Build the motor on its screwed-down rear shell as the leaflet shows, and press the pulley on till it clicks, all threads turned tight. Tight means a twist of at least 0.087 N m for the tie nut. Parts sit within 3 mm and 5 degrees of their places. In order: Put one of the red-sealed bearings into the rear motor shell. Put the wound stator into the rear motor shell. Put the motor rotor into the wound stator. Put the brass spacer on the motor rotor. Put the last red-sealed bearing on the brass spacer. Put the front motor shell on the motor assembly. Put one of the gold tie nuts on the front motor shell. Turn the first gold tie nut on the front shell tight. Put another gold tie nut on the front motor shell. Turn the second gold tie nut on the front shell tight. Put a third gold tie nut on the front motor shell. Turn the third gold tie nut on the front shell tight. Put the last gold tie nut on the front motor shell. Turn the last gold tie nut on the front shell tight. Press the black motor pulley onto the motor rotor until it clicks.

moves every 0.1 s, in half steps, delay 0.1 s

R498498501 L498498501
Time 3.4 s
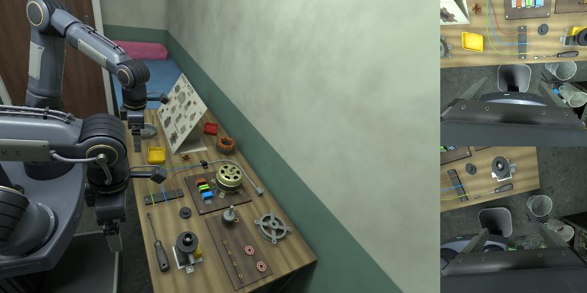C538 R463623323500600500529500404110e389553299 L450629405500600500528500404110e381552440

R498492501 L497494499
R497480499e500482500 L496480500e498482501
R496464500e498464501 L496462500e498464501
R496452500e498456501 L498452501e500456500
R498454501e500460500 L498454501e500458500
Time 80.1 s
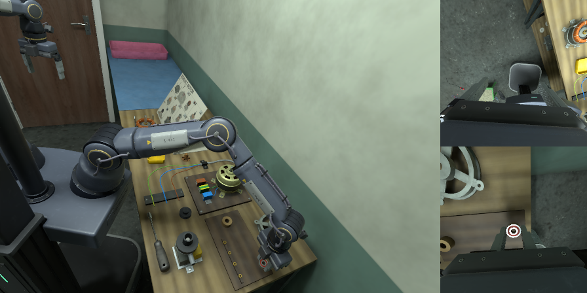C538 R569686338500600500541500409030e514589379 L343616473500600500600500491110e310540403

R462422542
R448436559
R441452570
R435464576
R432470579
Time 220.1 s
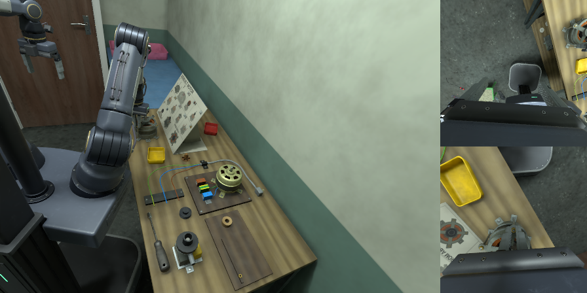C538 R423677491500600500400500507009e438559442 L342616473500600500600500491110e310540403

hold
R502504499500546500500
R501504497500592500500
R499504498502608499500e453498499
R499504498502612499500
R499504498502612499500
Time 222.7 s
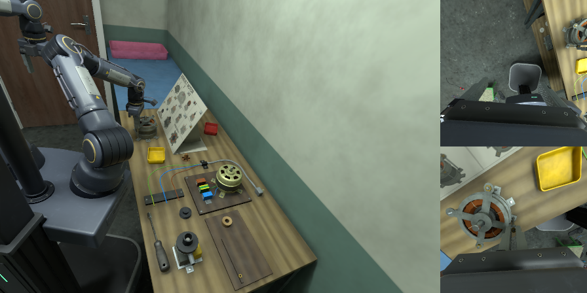C538 R423677492500600500491500400009e385578436 L342616473500600500600500491110e310541403

R496504497500604500500
R496504497500566500500
hold
R496504497500504500500
hold
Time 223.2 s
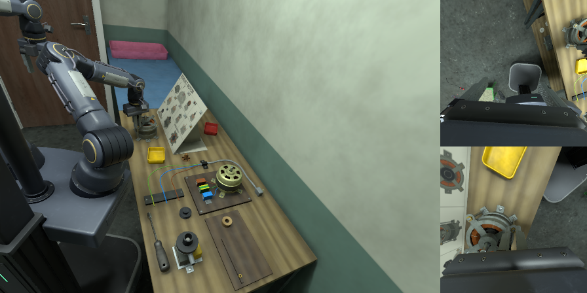C538 R423677492501600500429501430009e380584436 L342616473500600500600500491110e310540403

hold
R498504497499500503510
R498504497499500503508
hold
R496504497500500500500
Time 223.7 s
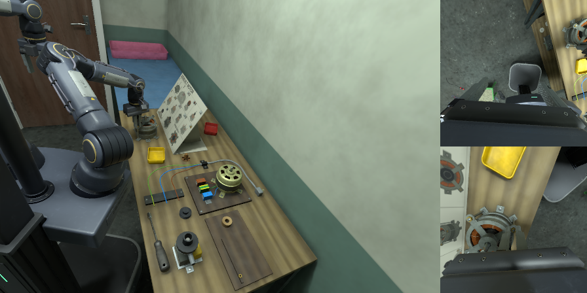C538 R423677492500600500428500430009e380584436 L342616473500600500600500491110e310540403

hold
hold
R503496498500492500500
R503498498500456500500
R502500499501416502500e518478504
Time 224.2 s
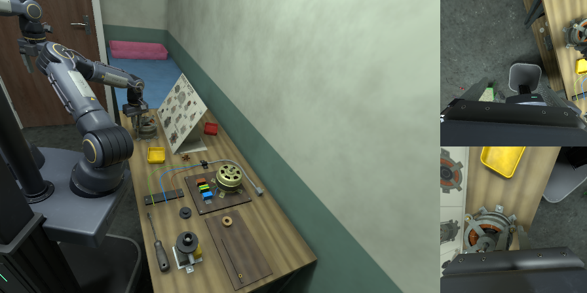C538 R423677492501600500430500429017e380584436 L342616473500600500600500491110e310540403

R501498497499398503500
R501498497500394500500
R502498499500392500500e527472503
R502498499500394500500
R502500499498394501500
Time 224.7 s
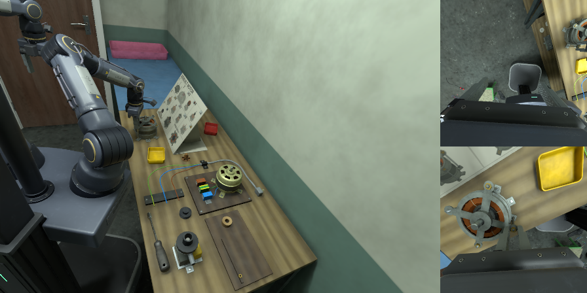C538 R423677492501600500513500401017e386576436 L342616473500600500600500491110e310540403

R501500497499394503500e535474506
R501498497501394502500
R501498497500396500500
R502498499500392500500
R502498499500394500500e540480505
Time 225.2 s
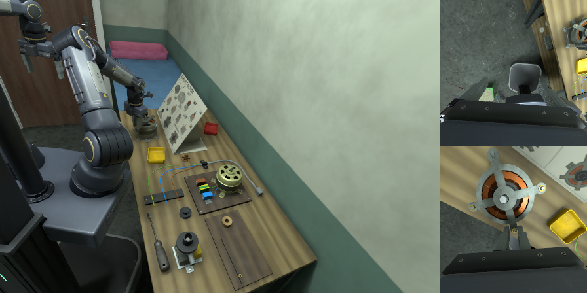C538 R423677491500600500591500459017e397568437 L342616473500600500600500491110e310540403

R501498497500396500500
R501500497500394500500
R503498498498396501500e542484506
R503498498498394501500
R501498497501394502500
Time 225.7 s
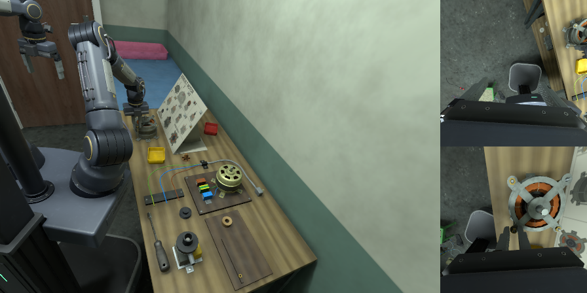C538 R423677492501600500584500555017e408563439 L342616473500600500600500491110e310540403

R501500497501394502500e542490506
R501500497500394500500
R500498500500394500500
R502498499500394500500
R502498499500394500500
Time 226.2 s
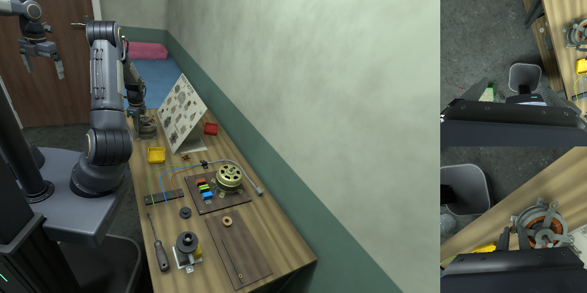C538 R423677491500600500499500600017e421559440 L342616473500600500600500491110e310540403

R501500497498392501500e540500505
R501498497498394501500
R501498497500394500500
R502498499501402502500
R502500499500440500500
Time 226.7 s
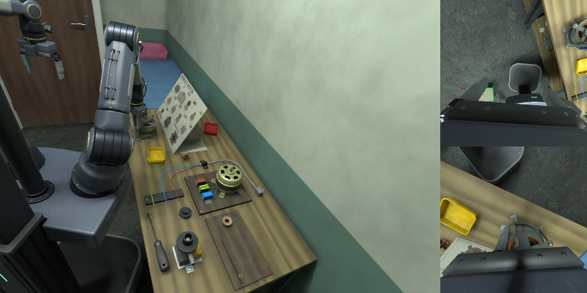C538 R423677492501600500414501552017e433559441 L342616473500600500600500491110e310540403

R502500499500478500500
hold
hold
R501498497500500500483
hold
hold
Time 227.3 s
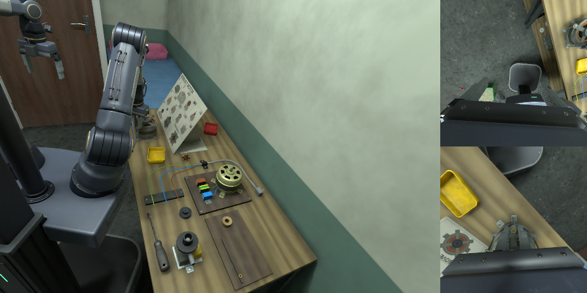C538 R423677492500600500404500527017e436560442 L342616473500600500600500491110e310540403

hold
R501498497500508500500
R501498497500548500500e474498499
R501498497500588500500
R499498498502606499500
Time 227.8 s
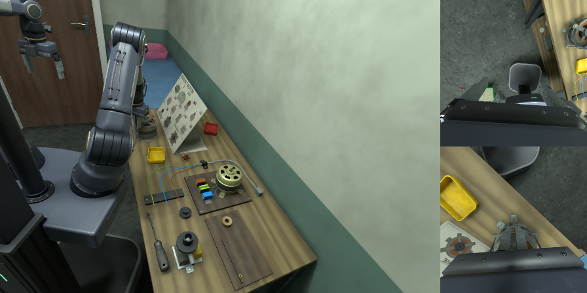C538 R423677492500600500409500541009e434559442 L342616473500600500600500491110e310540403

R499498498501608497500
R499498498500612500500e450504496
R499498498500610500500
R499498498501610497500
R497498499502610499500
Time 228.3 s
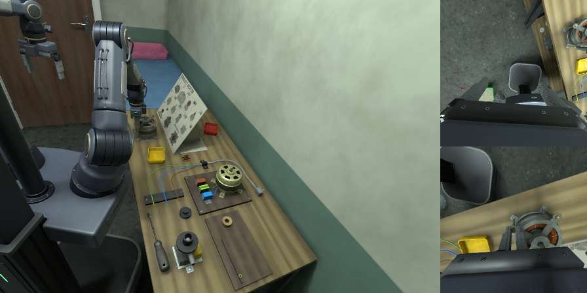C538 R423677491500600500489500599009e422559440 L342616473500600500600500491110e310540403

R497498499500608500500e451512498
R497498499500610500500
R497498499502610499500
R497498499502610499500e450518496
R497498499500608500500
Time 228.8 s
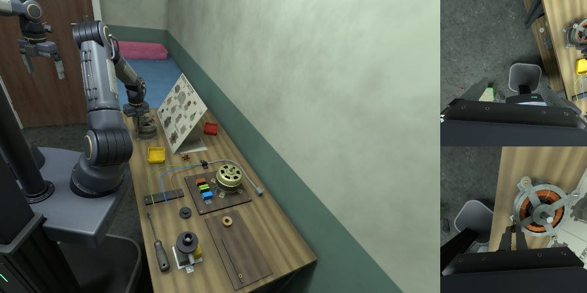C538 R423677491500600500581500559009e409562439 L342616473500600500600500491110e310540403

R497498499500612500500
R497498499502610499500e451526495
R497498499502608499500
R497498499502608499500
R497498499500608500500e457532497
